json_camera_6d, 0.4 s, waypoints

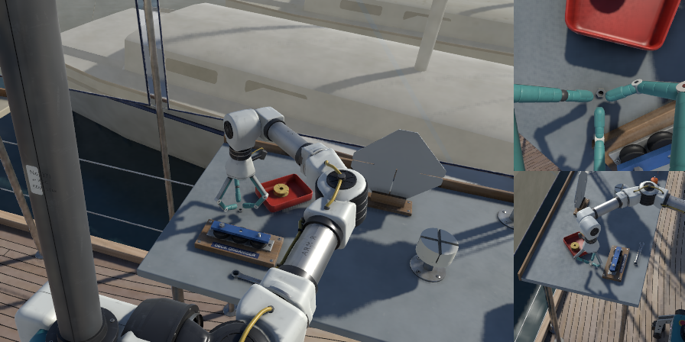R -52 117 1247, -4 79 61, 18 60 -78, 20, tips 0 -16 168, 14 8 168, -14 8 167. Camera 855, 4 -79 -61
{"arm": {"position": [-0.052, 0.117, 1.247], "rotation": [0.983, -0.080, 0.168, 0.182, 0.604, -0.776], "gripper": 0.020, "thumb": [0.000, -0.016, 0.168], "index": [0.014, 0.008, 0.168], "middle": [-0.014, 0.008, 0.167]}}

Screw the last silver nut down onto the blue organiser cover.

{"arm": {"position": [-0.050, 0.137, 1.261], "rotation": [0.989, -0.054, 0.140, 0.144, 0.605, -0.783], "gripper": 0.020, "thumb": [0.000, -0.016, 0.168], "index": [0.014, 0.008, 0.168], "middle": [-0.014, 0.008, 0.168]}}
